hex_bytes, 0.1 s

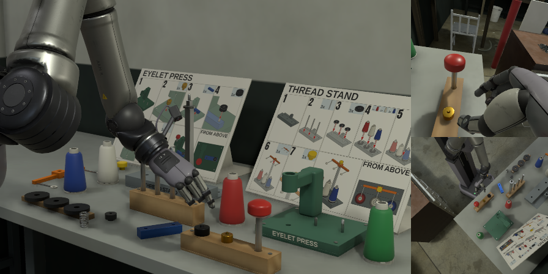R 0 341 1106, 52 81 28, 45 3 -89, 22, tips 13 15 104, 13 63 105, 5 37 63, -8 34 56. Base. Camera 461, 0 20 98, 100 -1 0

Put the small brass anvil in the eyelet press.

7EA8028467FB7ED7E8BAB800800800800800800800800800800800800800800800
